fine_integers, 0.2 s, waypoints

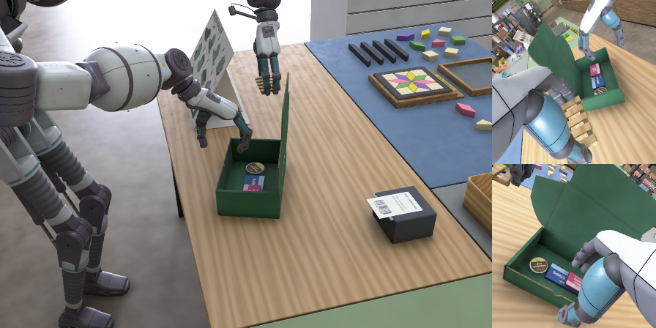R 642 -191 154, -1 0 -100, 100 2 -1, 82, tips 21 6 153, 30 109 155, 6 109 154. L 728 73 211, 1 -3 -100, -32 95 -3, 98, tips 21 0 153, 30 -118 155, 6 -118 154. Base. Camera 916 -1383 941, -14 80 -58, 99 15 -4
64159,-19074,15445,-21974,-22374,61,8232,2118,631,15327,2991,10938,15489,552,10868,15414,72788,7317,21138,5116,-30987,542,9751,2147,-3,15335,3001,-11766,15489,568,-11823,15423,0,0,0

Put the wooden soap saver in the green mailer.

64178,-19031,15360,-21982,-22346,42,8259,2119,611,15325,2987,10956,15488,554,10885,15417,72346,5886,22352,5076,-30991,479,8355,2141,-1193,15451,2991,-11188,15569,569,-11454,15432,-1,11,6
